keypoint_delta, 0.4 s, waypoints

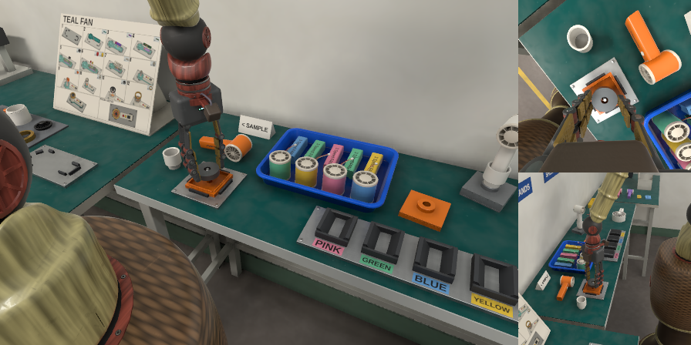R -136 455 616, 0 100 0, 84 0 55, 52. Camera 515, -3 62 79, 100 4 0

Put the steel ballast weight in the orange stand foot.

R500509500507501505493501496
